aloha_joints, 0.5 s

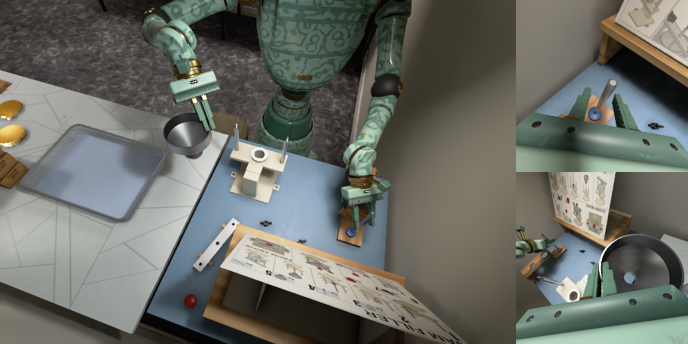R joints 54 64 -32 109 95 -73 -155, 569 -315 368, 67 37 -64, 48 -88 0, 5. L joints 56 4 -46 50 13 -64 -106, 724 152 125, 74 18 -65, 22 -97 -1, 40. Torso joints 351. Base. Camera 1012 -210 875, -52 4 -85, -1 100 5
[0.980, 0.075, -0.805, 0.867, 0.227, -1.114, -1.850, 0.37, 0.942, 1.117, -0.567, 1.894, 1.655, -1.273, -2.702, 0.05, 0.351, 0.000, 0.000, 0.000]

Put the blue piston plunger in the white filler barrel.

[1.003, 0.060, -0.820, 0.791, 0.211, -1.053, -1.857, 0.37, 0.942, 1.118, -0.566, 1.896, 1.653, -1.273, -2.703, 0.00, 0.351, 0.000, 0.000, 0.000]
